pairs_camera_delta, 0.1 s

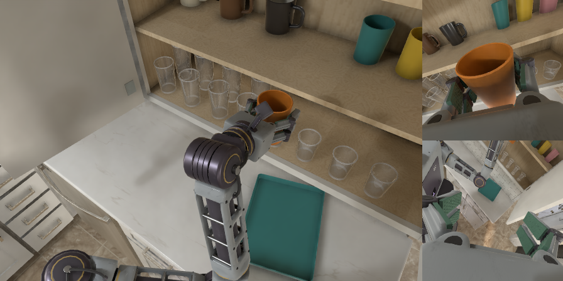R 21 505 178, 20 -27 94, 96 -14 -24, 112. L 138 -57 684, 58 -40 71, 80 44 -41, 68. Camera 1212, -5 -65 -76

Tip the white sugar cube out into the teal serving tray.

R: position x=+1 y=+0 z=+0 | L: position x=+8 y=+40 z=+37 rotation rx=-2.3 ry=-1.9 rz=+2.5 grip=-16
